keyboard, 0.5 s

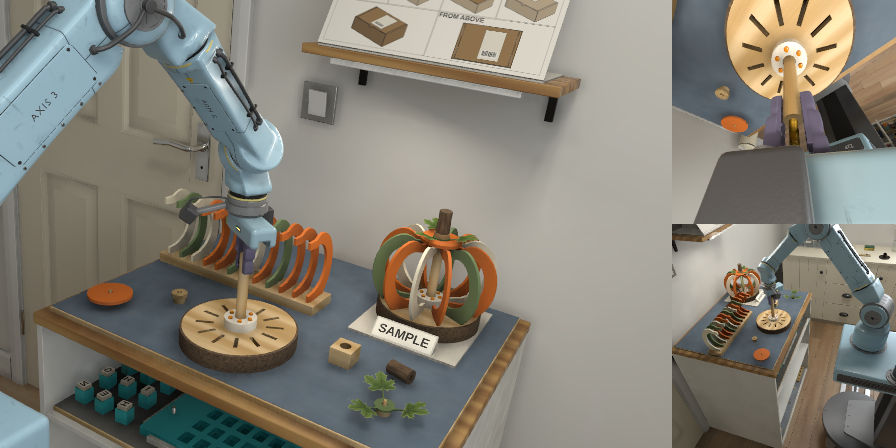R -103 451 1009, 0 100 0, 50 0 -87, 17. Base. Camera 610, 4 34 94, 99 -12 0

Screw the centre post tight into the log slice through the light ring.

> d9 e60 x6
